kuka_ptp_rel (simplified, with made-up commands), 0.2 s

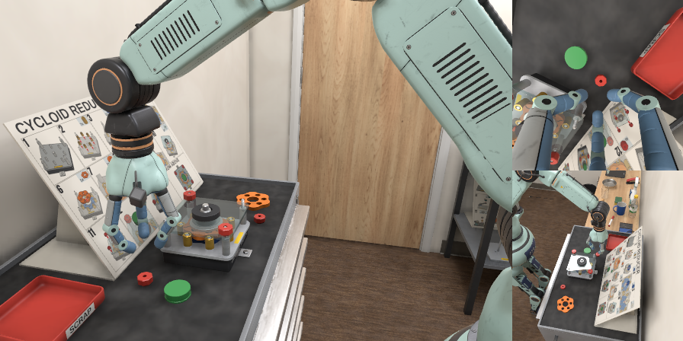R joints 7 28 89 1 58 -8, 533 -63 1039, 0 0 -100, 100 2 0, 34, tips 0 -25 146, 22 13 146, -22 13 147. Torso joints 304. Base. Camera 222 431 1380, 22 -90 -37, -97 -24 0

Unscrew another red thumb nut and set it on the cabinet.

PTP_REL {A1 1.32, A2 -1.31, A3 -2.27, A4 0.08, A5 3.67, A6 12.72}
GRIP(34.5)
